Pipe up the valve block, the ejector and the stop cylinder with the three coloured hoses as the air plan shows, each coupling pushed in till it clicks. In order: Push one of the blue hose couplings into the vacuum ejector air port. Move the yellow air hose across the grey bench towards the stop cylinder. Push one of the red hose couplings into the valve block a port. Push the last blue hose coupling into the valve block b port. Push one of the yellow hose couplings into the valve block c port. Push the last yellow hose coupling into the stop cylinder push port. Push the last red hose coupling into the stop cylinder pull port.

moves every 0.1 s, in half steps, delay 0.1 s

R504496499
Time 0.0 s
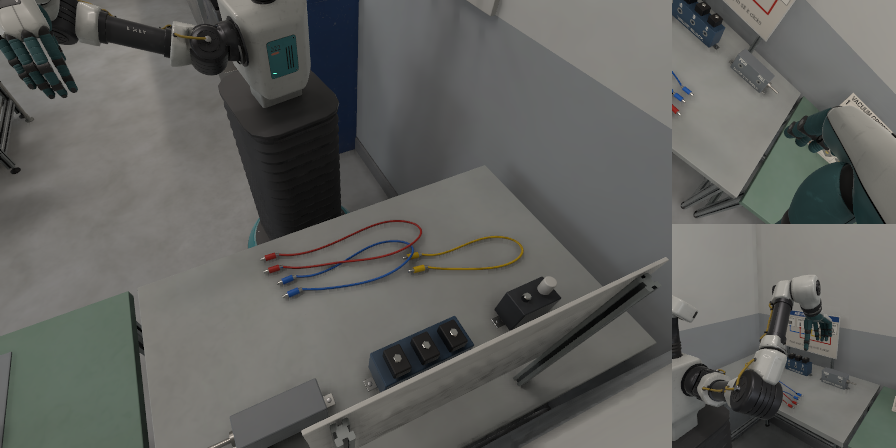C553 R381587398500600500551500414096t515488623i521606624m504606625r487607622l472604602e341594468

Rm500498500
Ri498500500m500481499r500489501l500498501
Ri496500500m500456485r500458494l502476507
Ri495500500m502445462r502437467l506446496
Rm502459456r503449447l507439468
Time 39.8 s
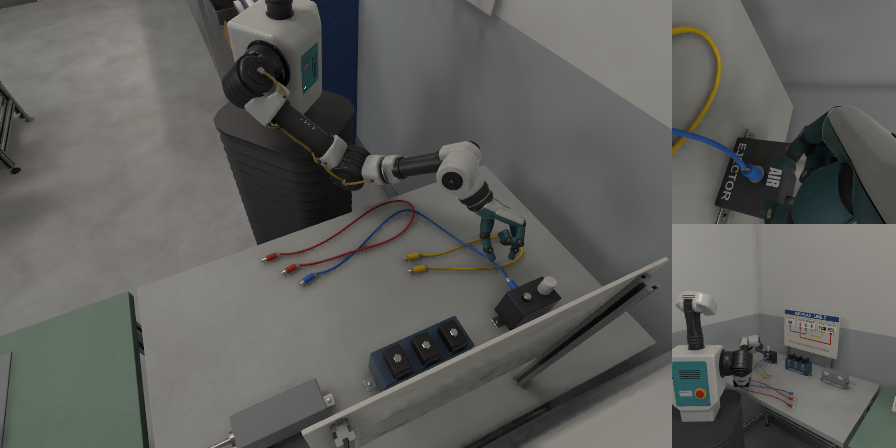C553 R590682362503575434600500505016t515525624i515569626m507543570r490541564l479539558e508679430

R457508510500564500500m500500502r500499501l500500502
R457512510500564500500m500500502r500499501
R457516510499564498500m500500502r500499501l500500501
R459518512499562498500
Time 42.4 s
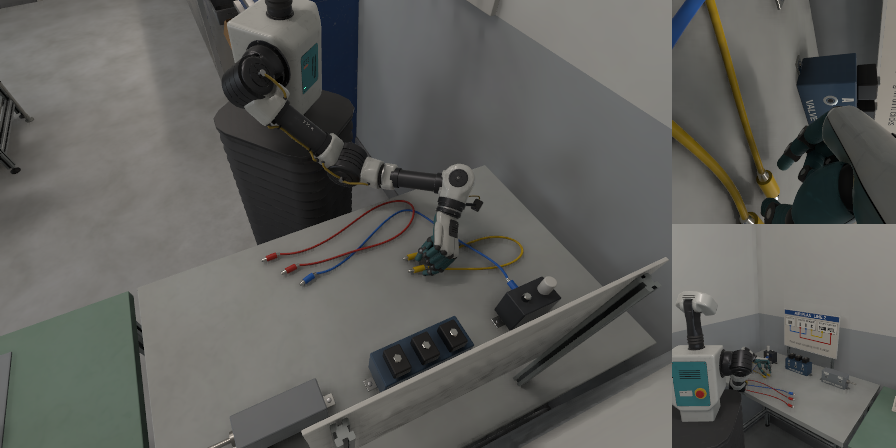C553 R552706369439577479527495404017t515525624i515569626m506544574r490540566l479539560e505684438

R500508503
Rt502500501
Rt504500501
Rt504503501i500494500
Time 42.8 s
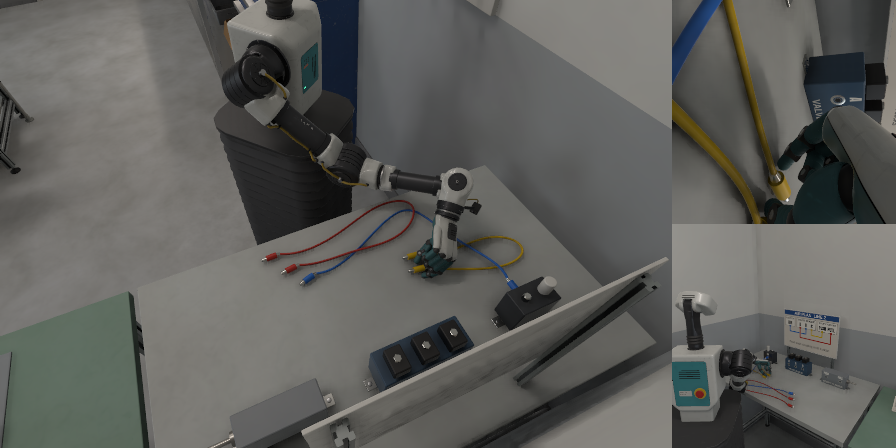C553 R552708369439576479527494404016t512525624i515569626m506544574r490540566l479539560e504684438

Rt503504501
Rt503505500i500494500
Rt504506500i501493500
Rt504507500i501493500
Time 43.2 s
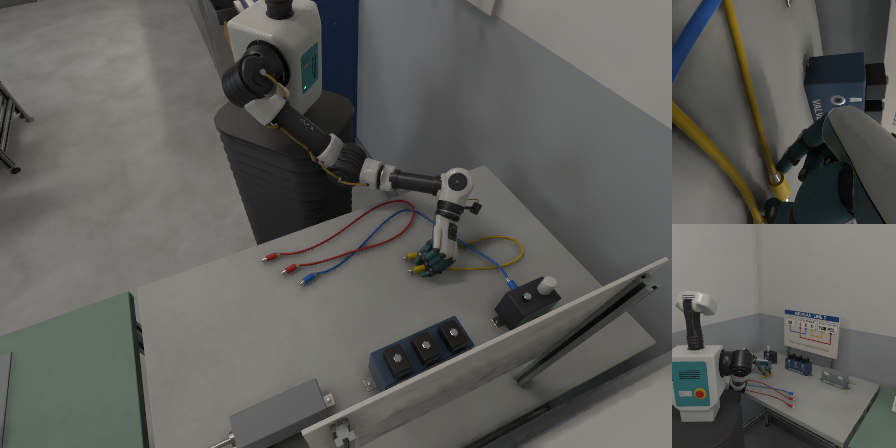C553 R552708369439576479527494404012t511527625i515564626m506544574r490540566l479539560e504684438

R497498502i501492499
R495490504t503506500i501491499
R498478504t503502499i501495499
R498464504t501508497i501492497m500500499l500500499
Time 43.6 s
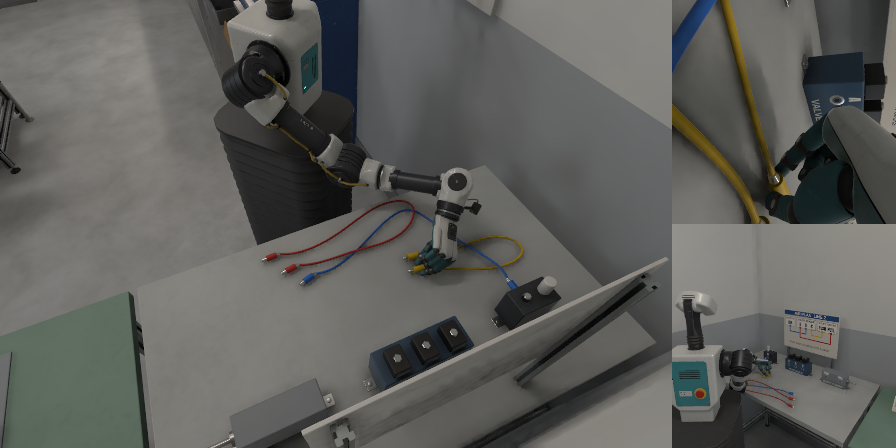C553 R551707369439576479527495404005t514532625i515559626m506544574r490540566l479539560e504684438

R500456503t501512496i502489496m500500497r500500497l501500497
R500458503t500511497i501491497
R500472503m500500497r500500497l501501497
Rm500500497r500500497l501501497
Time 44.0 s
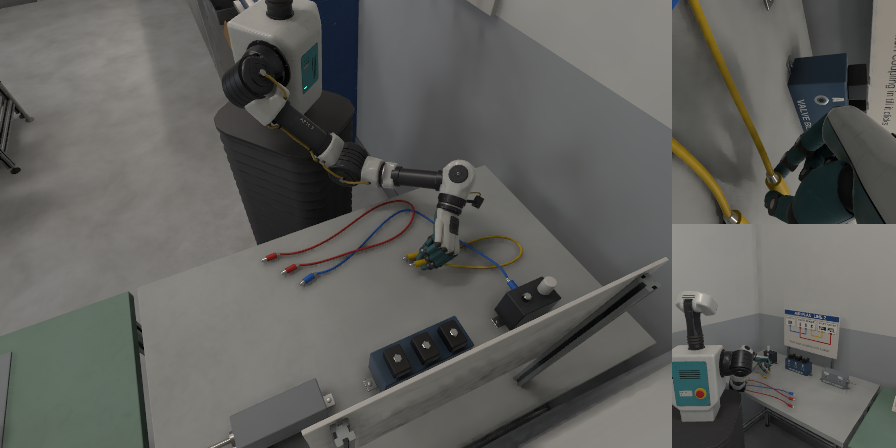C553 R551700369439577479527494404004t514532624i516558626m506544572r490540563l479539557e505683438

Rt501509498m500500497
Rm500500497r500500497l500500498
hold
Rm500500497r500501497l500501498
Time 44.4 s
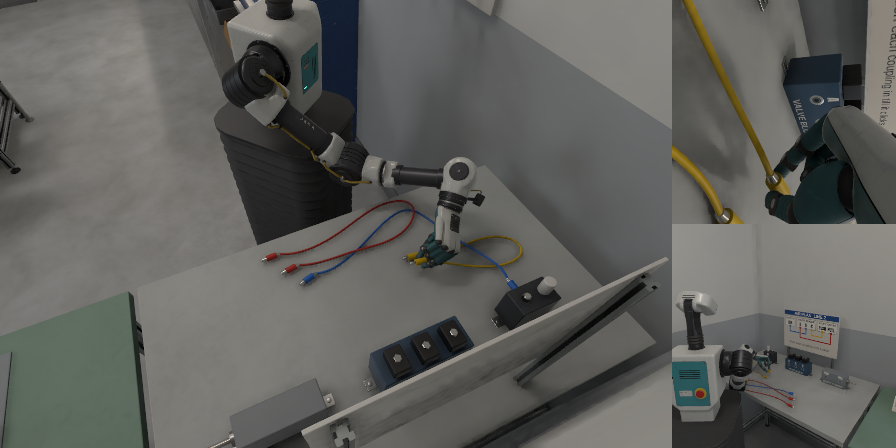C553 R551699369439576479527495404004t513532624i516558626m506544569r490540560l479540554e506682438

hold
hold
Rm500500497r499501499l500501499
hold
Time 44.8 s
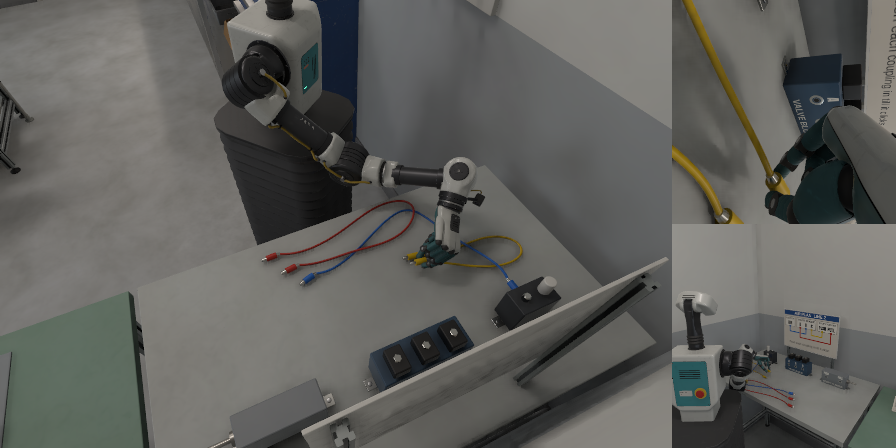C553 R551699369439576479527495404004t513532625i516558626m507544566r490541558l479541552e506682438

hold
hold
R492488483503496500500
R486480463505490504500
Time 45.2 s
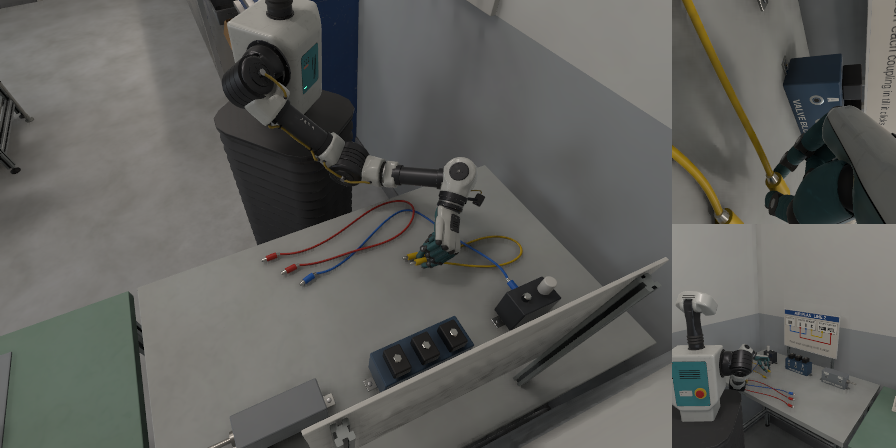C553 R551699369439576479527495404004t513532625i516558626m507544564r490542557l478542552e506682438

R477472442509484505500
R470468429512478509500
R466464423513476507500
R463464423513474507500t501511497i502489497m500501500r500501499
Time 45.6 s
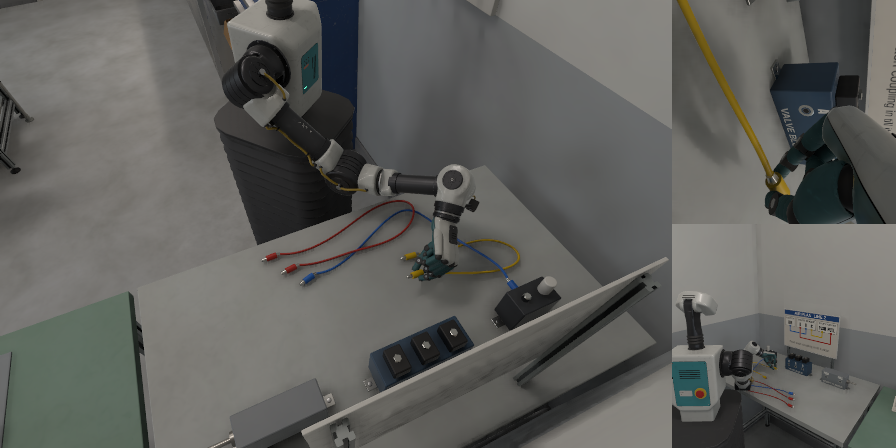C553 R546694356438575477539503408004t513532625i516558626m507544564r490542557l478542552e504683430

R458464423513472510500t501513496i502487496m500501499
R454466424513470510500t501515495i503486495l500500499
R446468428513468510500t502517495i503484494r500501499
R440470433514466512500t502518494i503483493
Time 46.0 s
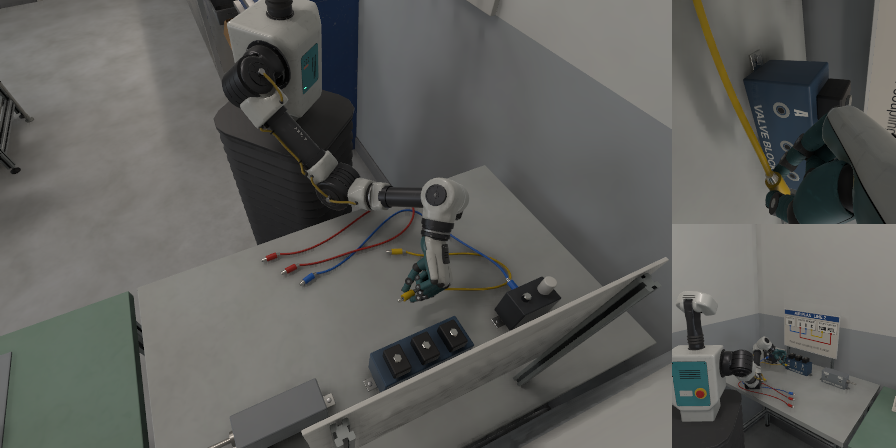C553 R538688339438574472556515418004t513533624i517558626m507545563r490542556l478542551e499682416

R436472441514462512500t502518494i502482493
R434474447513460510500
R434478457512460509500
R437482465509460508500
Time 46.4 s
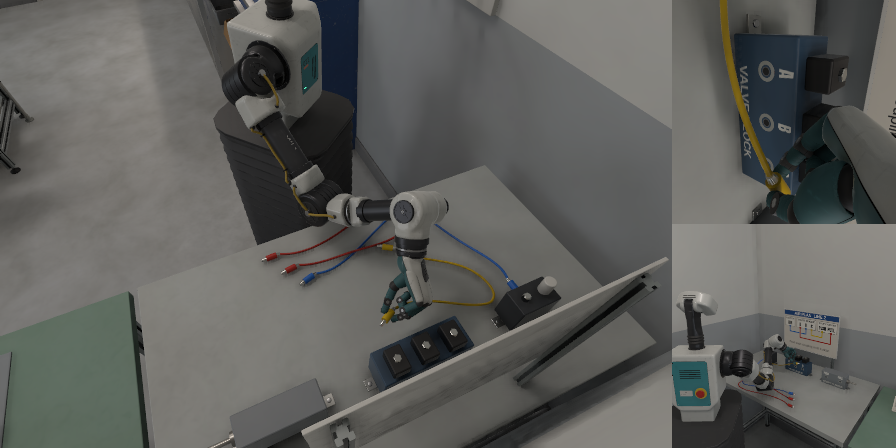C553 R525683326441572462573527438004t512533624i516558626m507545563r490543556l478542551e488682403

R444488473506460508500
R448494482505458509500t503517495i503484494
R457502490502458509500t503515496i503485495
R468510497499458506500t502510498i501491497
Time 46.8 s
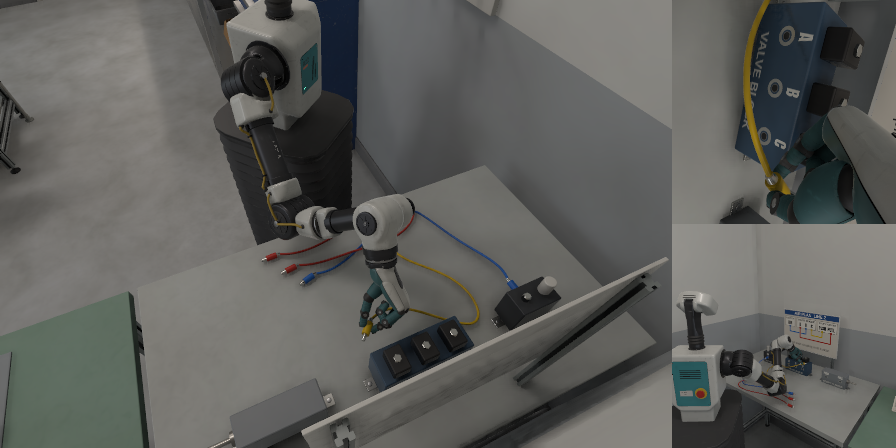C553 R514682320450570449586535463004t513533624i516558626m507545563r490543556l478542551e470683392

R478518507496458505500t502511497i501489496
R487522515496458505500t502513496i501486495
R496526521498458507500t502515495i503485494
R504528522498458507500t502517494i503483493
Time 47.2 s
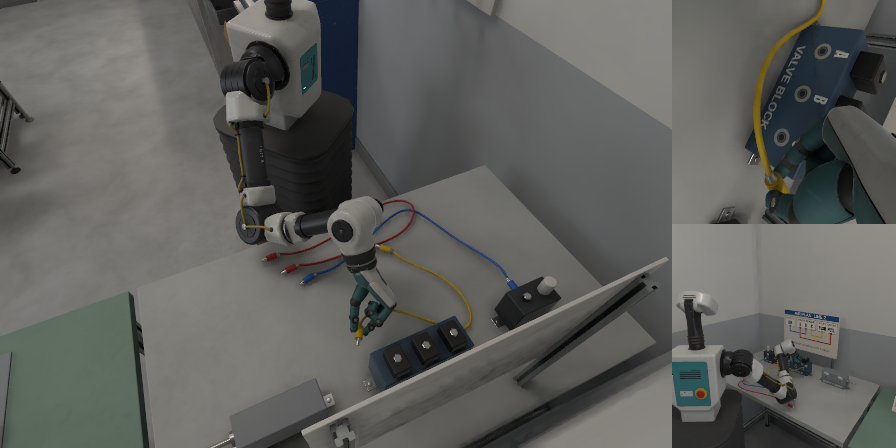C553 R511686321464567435592538489004t513533625i516558626m507545563r490543556l478542551e451683388

R512532521496458505500t502515495i503485494
R519534521496458505500t501509497i501490497
R519532518495462504500t501508498i501491498
R519530518495466504500
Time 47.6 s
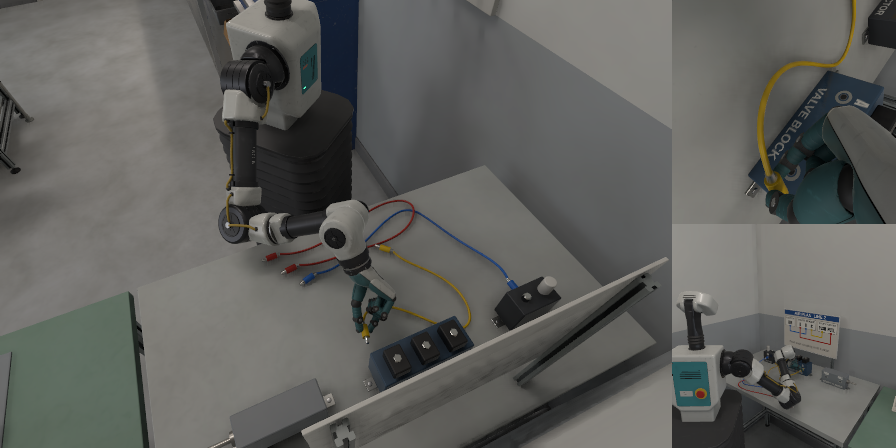C553 R514693324482564425589543515004t513533624i516559626m507545563r490543556l478542551e441683388

R515524513497474502500i502490497
R513516510498482501500m500500501
Rr500500501l500500501
R501500504500496500500
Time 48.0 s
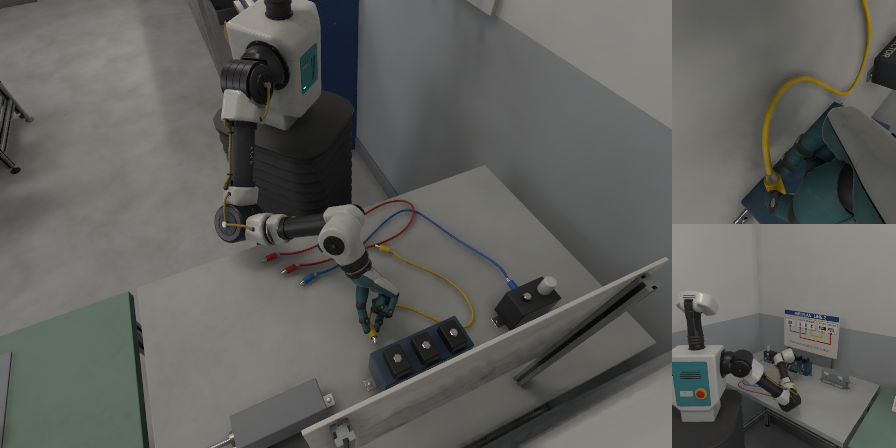C553 R518698326494562422585544528004t514532625i516558626m507545563r490543556l478542551e438685390

hold
R500496503
hold
hold
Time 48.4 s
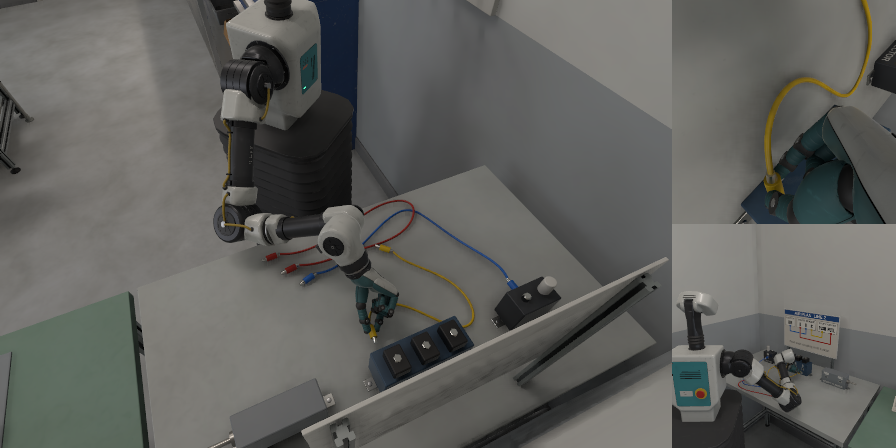C553 R518698327494562422585544529004t514532625i516558626m507545564r490543557l478542552e437684390

hold
hold
hold
hold
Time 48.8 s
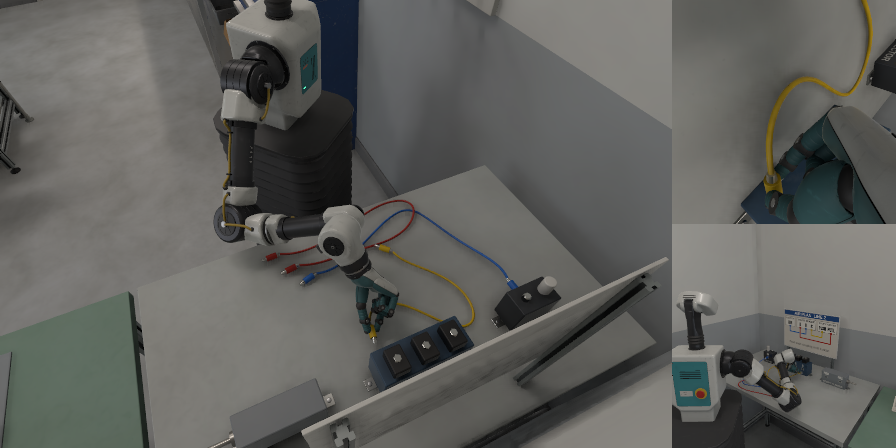C553 R518698327494562422585544529004t514532625i516558626m507545564r490543557l478542552e437684390

hold
hold
Rt502505498i501495498r500500499
Rt501500502i499501502m499498511r500497509l501497508
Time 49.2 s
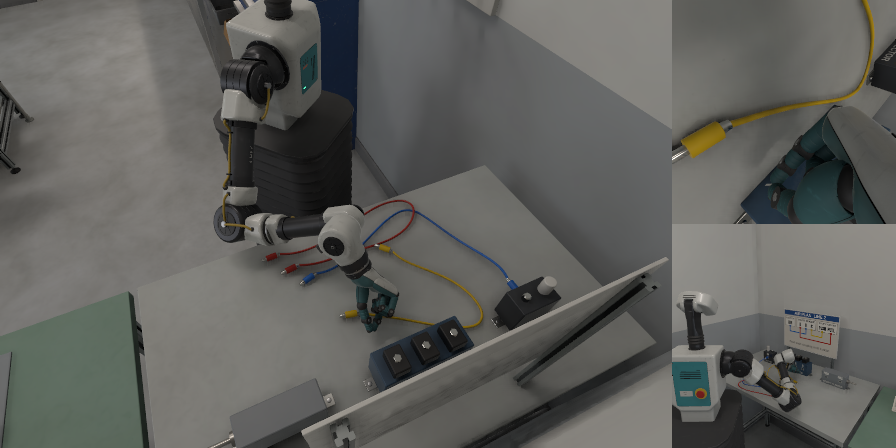C553 R518698327494562422585544529000t514539623i517551624m507545564r490543557l478542552e437684390

R503494498500494500500t501500502i499501502
R507490489501482502500t500502501i499500501
R506486485501476502500
R506488488501478502500t501508497i502491497m500500499r500501500l500501499
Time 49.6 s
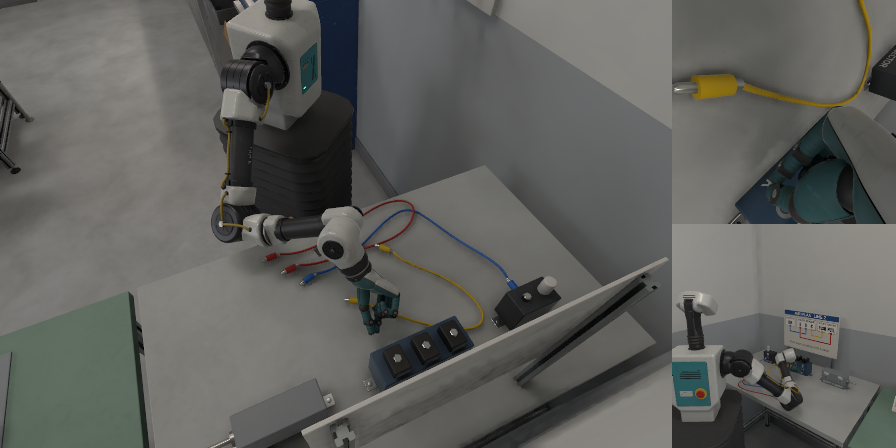C553 R519698325500562422582545536000t515539625i516552626m506543574r490540566l479539559e436683388

R504492495502486499500t502514495i503485494m501500497r500500497l501500498
Rt502518493i503481492r500500497l501500497
Rm500500497r500500497l501501497
Rm500500497r500500497l501501497
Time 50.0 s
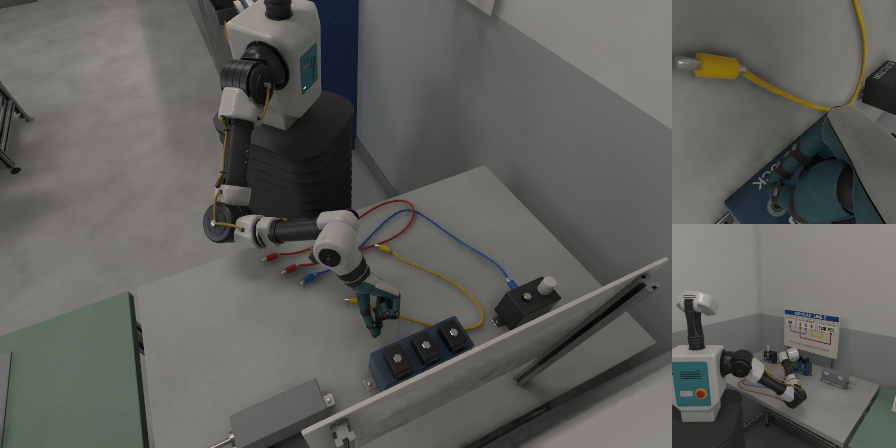C553 R520697324507563423579544543000t514541624i519550625m507543572r490540563l479539557e434678385

Rm500500497r500500497
Rt503516494i501485493m500500497r500500497l500500498
Rm500500497r500501497l500500498
Rt503517494i502483493m500500497l500500498
Ri503483493m500500497r500501498l500501498 B500501499
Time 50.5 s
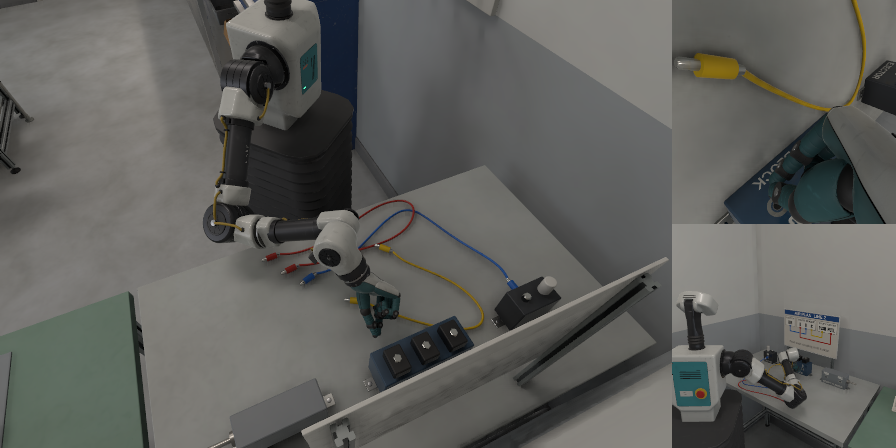C553 R520697324507563423579544543000t514541624i517550625m506543567r490540559l479540554e434678385

Rm500500497r500501498 B499508489
Rt502504499i500499500m500501500r499501500l500501500 B498521472
R501492507498500501500t502503499i500501500m500500504r500500503l500499503 B498533457
Rm500500506r500499506l500499505 B498537452
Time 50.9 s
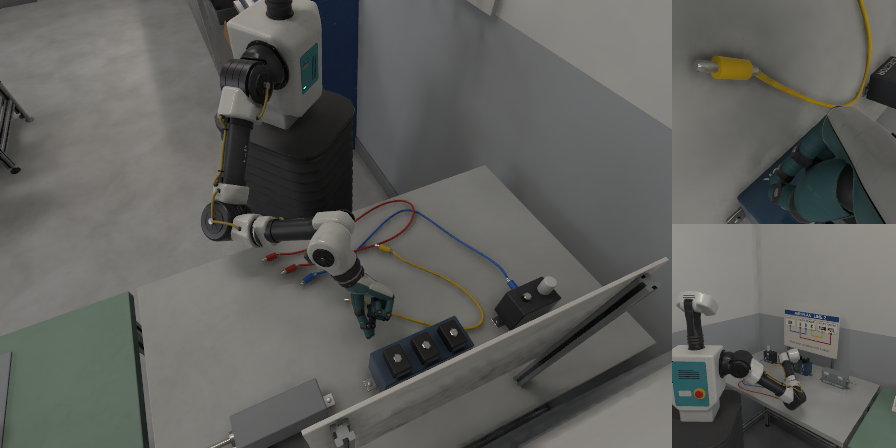C553 R514698324504563423581544540000t513540625i517549625m506543564r490542557l479541552e431678390

Rt502510498i501493498m500500505 B498534456
Rt502507498i501497499 B498522471
Rt501506499i500498500m500500502l501500501
Rt503518493i503484493m500500499r500500499l501500499
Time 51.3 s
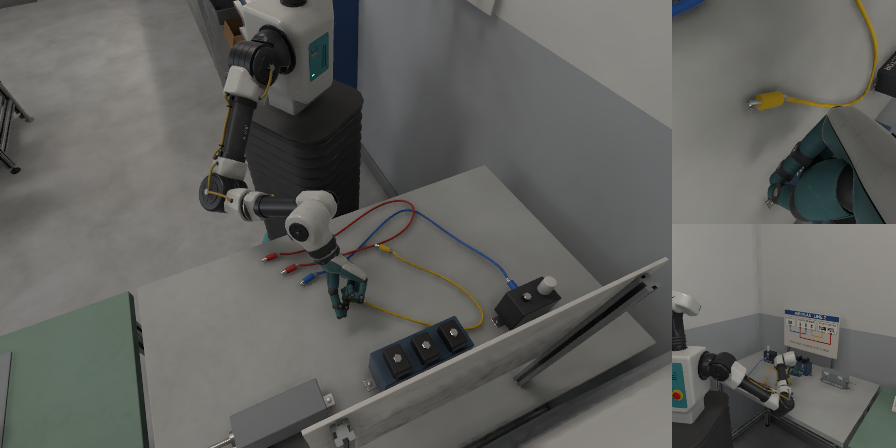C553 R501695334494562422584545530000t513540625i517550625m506544570r490541563l478540557e425678407

Rt503519493i503481492m500500497r500500497l501501498
Rt502503499i500499500l500500498
Rt503502500i500502501m500501500r499500500l500500499
Rt503508498i501496499m500500503r500500502l500499502
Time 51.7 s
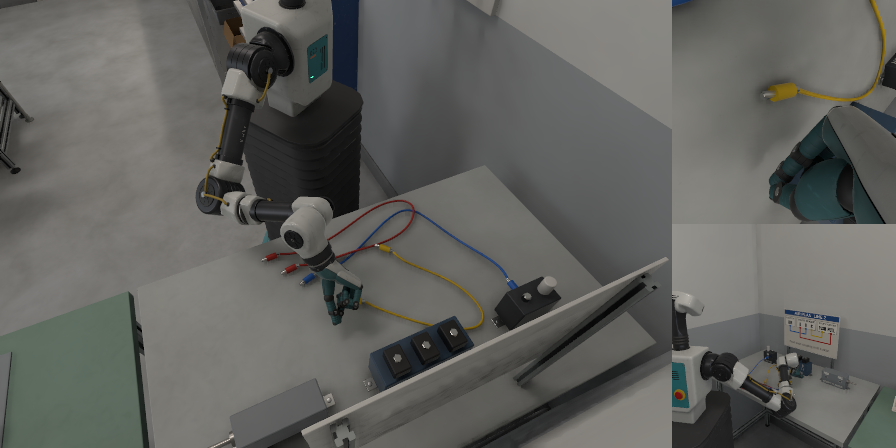C553 R499697331494563423585545529000t512541625i517549625m506544568r490541561l479540555e425678407

Rt503518493i503483493m500500501r500501500l501500500
Rt503517494i502484494m500500497r500501498l500501498
Rm500500497l500501498
Rm500500497r500500497l500500498
